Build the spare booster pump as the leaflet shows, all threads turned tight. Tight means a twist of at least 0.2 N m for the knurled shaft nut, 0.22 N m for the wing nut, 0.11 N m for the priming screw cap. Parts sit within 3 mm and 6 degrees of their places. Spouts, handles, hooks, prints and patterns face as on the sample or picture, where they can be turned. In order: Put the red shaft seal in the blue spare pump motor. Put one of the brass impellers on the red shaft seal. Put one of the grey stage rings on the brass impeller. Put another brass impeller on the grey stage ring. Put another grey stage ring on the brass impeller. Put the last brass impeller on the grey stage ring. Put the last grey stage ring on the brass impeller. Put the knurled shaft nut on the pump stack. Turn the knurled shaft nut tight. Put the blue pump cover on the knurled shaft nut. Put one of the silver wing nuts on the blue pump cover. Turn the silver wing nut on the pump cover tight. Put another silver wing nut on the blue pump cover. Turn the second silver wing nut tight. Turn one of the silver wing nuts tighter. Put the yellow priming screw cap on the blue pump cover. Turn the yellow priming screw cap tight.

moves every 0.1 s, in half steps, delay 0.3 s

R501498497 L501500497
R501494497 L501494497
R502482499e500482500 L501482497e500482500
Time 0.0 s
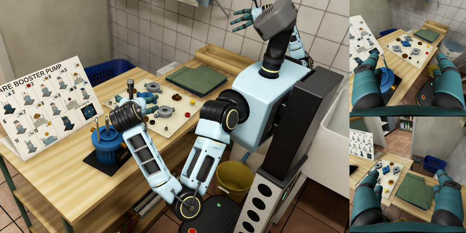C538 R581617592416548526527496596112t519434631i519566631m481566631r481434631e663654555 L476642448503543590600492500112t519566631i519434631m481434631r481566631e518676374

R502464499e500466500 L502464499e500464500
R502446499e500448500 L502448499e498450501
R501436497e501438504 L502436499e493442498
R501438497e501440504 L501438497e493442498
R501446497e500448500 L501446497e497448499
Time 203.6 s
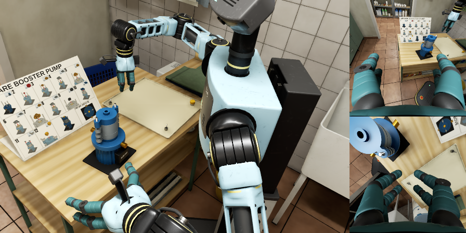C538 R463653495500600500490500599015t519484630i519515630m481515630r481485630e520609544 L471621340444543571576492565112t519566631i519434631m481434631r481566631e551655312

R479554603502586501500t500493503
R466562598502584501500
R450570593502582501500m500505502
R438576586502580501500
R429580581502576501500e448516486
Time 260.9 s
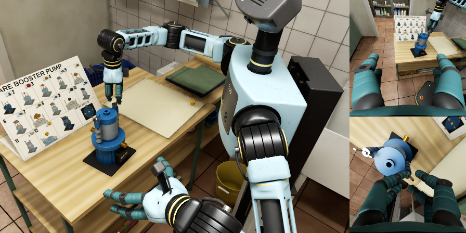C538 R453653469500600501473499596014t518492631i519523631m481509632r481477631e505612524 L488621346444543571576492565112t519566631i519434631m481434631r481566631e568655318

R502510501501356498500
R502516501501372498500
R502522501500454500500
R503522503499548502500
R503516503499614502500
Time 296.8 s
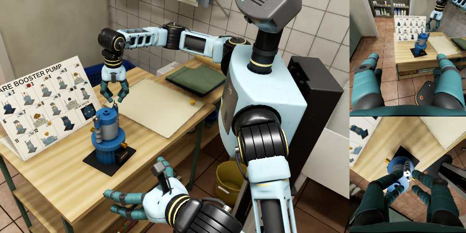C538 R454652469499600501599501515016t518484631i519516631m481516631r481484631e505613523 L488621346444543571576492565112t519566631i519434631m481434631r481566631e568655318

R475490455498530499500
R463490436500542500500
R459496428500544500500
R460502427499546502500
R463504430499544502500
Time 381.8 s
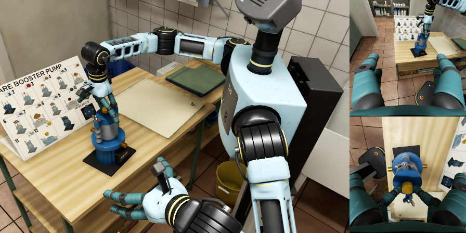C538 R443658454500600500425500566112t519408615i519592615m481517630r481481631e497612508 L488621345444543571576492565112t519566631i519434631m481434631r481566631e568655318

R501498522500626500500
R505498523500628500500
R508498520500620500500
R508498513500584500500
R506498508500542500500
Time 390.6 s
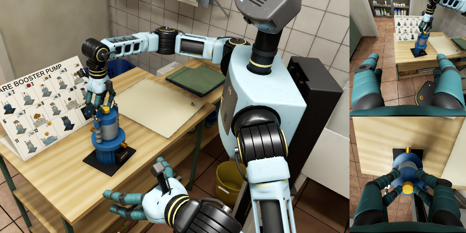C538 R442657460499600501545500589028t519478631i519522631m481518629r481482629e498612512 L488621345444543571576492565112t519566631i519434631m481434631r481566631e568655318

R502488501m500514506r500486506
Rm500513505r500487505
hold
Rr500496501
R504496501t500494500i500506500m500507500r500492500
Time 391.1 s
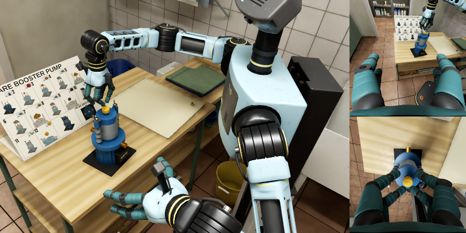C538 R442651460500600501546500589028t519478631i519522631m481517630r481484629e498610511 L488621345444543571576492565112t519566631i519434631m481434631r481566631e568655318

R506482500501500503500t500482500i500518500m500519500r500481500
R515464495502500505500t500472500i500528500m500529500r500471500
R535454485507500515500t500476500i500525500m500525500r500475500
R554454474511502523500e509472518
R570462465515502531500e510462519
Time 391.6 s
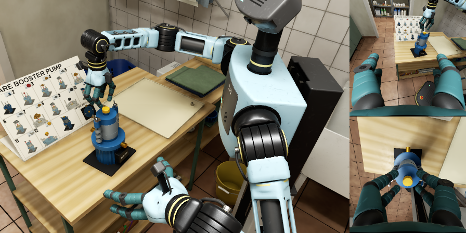C538 R442649460499600501546500589050t519466631i519532631m481532631r481468631e498608511 L488621346444543571576492565112t519566631i519434631m481434631r481566631e568655318

R577472461518502534500e507460509
R582478459520500534500e504456499
R583482457518500534500m500501500e503442486
R580484458518502532500e503426473
R572488464517502529500e504422463
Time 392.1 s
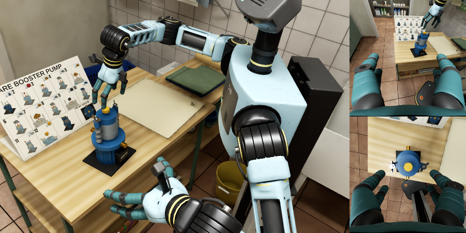C538 R455641453478597511547500588089t519447631i519552631m481552631r481448631e500601514 L488621346444543571576492565112t519566631i519434631m481434631r481566631e568655318

R556490473514502522500e503440467
R538494484507500515500
R519496494
R508498501501500503500
hold
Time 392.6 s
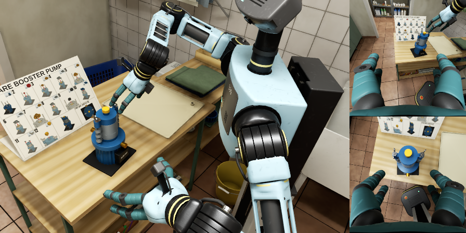C538 R469638445457587523547500588090t519447631i519553631m481553631r481447631e500587508 L488621345444543571576492565112t519566631i519434631m481434631r481566631e568655318

hold
hold
hold
hold
hold
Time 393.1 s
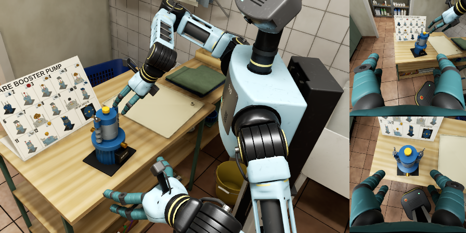C538 R470637444455586524547500588090t519447631i519553631m481553631r481447631e500587507 L488621346444543571576492565112t519566631i519434631m481434631r481566631e568655318

hold
hold
hold
hold
hold
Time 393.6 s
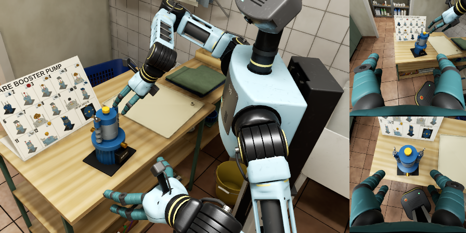C538 R470637444455586524547500588090t519447631i519553631m481553631r481447631e500587507 L488621346444543571576492565112t519566631i519434631m481434631r481566631e568655318

hold
hold
hold
hold
hold
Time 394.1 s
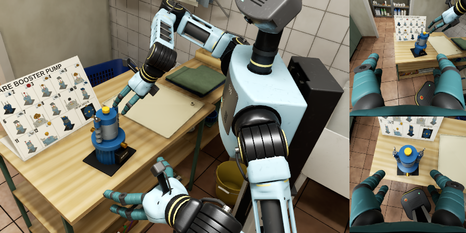C538 R470637444455586524547500588090t519447631i519553631m481553631r481447631e500587507 L488621345444543571576492565112t519566631i519434631m481434631r481566631e568655318

done
